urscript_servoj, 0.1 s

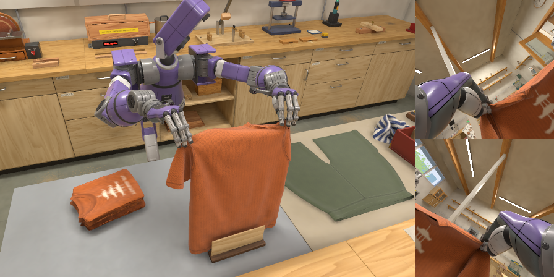R joints 114 21 -42 63 40 -34 15, 807 -108 1237, 78 26 -57, 54 18 82, 0, tips 13 43 124, 22 50 125, 3 50 127, -12 47 122. L joints 126 36 -69 61 65 -21 15, 806 189 1239, 78 -26 -57, -54 17 -82, 0, tips 16 -39 125, 22 -51 126, 4 -48 126, -12 -47 122. Torso joints 363. Base. Camera 1444 -284 1721, -76 28 -58, 33 94 2
servoj([1.9888, 0.3649, -0.7346, 1.0926, 0.6946, -0.5956, 0.2671]) # right
rq_move(255) # right
set_thumb([0.013, 0.043, 0.124]) # right
set_index([0.022, 0.050, 0.125]) # right
set_middle([0.003, 0.050, 0.127]) # right
set_ring([-0.012, 0.047, 0.122]) # right
servoj([2.1945, 0.6228, -1.2015, 1.0561, 1.1334, -0.3673, 0.2655]) # left
rq_move(255) # left
set_thumb([0.016, -0.039, 0.125]) # left
set_index([0.022, -0.051, 0.126]) # left
set_middle([0.004, -0.048, 0.126]) # left
set_ring([-0.012, -0.047, 0.122]) # left
set_torso([0.363])
set_base([0.000, 0.000, 0.0000])

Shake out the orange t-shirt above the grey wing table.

servoj([1.9475, 0.3770, -0.7266, 1.1319, 0.6637, -0.5879, 0.2903]) # right
set_thumb([0.021, 0.083, 0.098]) # right
set_index([0.018, 0.023, 0.110]) # right
set_middle([0.006, 0.034, 0.117]) # right
servoj([2.1534, 0.6424, -1.1873, 1.0964, 1.0673, -0.3503, 0.3119]) # left
rq_move(254) # left
set_thumb([0.022, -0.084, 0.098]) # left
set_index([0.017, -0.022, 0.110]) # left
set_middle([0.005, -0.034, 0.117]) # left
